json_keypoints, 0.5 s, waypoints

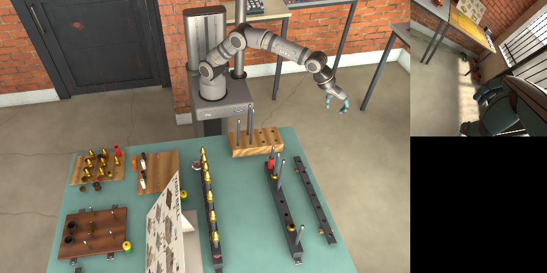R 448 433 230, 0 2 -100, 64 77 2, 40, tips 13 13 105, 20 65 105, 5 65 105. Base. Camera 1295 -147 1070, -68 5 -73, 13 99 -5
{"arm": {"points": [447.1, 430.7, 349.7, 428.3, 409.8, 229.3, 466.7, 455.7, 230.2], "thumb": [12.6, 12.9, 104.7], "index": [20.0, 65.3, 104.9], "middle": [5.5, 65.4, 105.4]}, "base": [0.0, 0.0, 0.000]}

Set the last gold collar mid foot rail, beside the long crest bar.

{"arm": {"points": [452.5, 431.0, 347.1, 434.0, 409.9, 226.7, 472.2, 455.7, 227.6], "thumb": [12.6, 13.2, 104.7], "index": [20.0, 65.9, 104.7], "middle": [5.5, 64.8, 105.0]}, "base": [87.2, 0.1, -0.001]}
